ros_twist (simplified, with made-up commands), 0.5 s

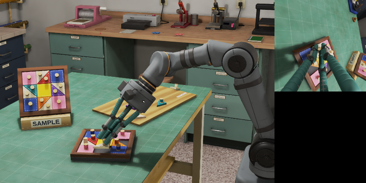R 552 282 69, 51 45 -73, 55 49 68, 15. Camera 7 1317 641, 36 -87 -34, -93 -38 -2

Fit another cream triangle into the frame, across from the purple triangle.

twist: {linear: {x: 0.000, y: 0.000, z: -0.036}, angular: {x: 0.00, y: 0.00, z: 0.00}}
gripper: {position: 0.000}
